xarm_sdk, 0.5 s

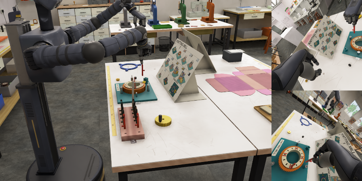R 566 21 204, 2 8 -100, 17 98 8, 0, tips 16 39 125, 17 53 126, 6 45 64, -10 42 58, -22 42 52. L 546 375 317, 0 0 -100, -91 42 0, 5, tips 16 -32 124, 16 -61 125, 6 -44 74, -9 -40 65, -21 -39 59. Base. Camera 597 -1322 629, -5 91 -41, 100 4 -3
right.set_servo_cartesian([566.1, 20.8, 204.2, 175.3, 0.1, 170.1])
right.set_gripper_position(0)
right.move_thumb(15.6, 38.7, 124.8)
right.move_index(17.4, 52.6, 126.1)
right.move_middle(6.1, 44.9, 64.4)
right.move_ring(-10.4, 42.3, 57.6)
right.move_little(-21.7, 41.6, 52.1)
left.set_servo_cartesian([546.0, 375.3, 317.5, -179.8, 0.1, -114.8])
left.set_gripper_position(47)
left.move_thumb(15.6, -32.0, 124.0)
left.move_index(15.8, -61.0, 125.4)
left.move_middle(5.8, -43.6, 74.2)
left.move_ring(-9.4, -39.8, 65.4)
left.move_little(-21.4, -38.7, 59.3)
base.move(0.0, 0.0, 0.0)

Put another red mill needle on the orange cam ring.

right.set_servo_cartesian([559.7, 65.0, 147.0, 175.0, 0.0, 184.7])
right.move_thumb(17.8, 49.1, 121.7)
right.move_index(18.5, 43.1, 122.8)
right.move_middle(6.1, 45.0, 64.4)
right.move_ring(-10.6, 42.6, 57.6)
right.move_little(-20.9, 40.8, 52.6)
left.set_servo_cartesian([546.1, 375.6, 317.2, -179.8, 0.0, -114.8])
left.set_gripper_position(44)
left.move_thumb(15.5, -31.9, 124.0)
left.move_index(15.6, -61.1, 124.8)
left.move_middle(5.7, -43.7, 74.3)
left.move_ring(-9.4, -39.8, 65.5)
left.move_little(-20.9, -38.7, 59.1)
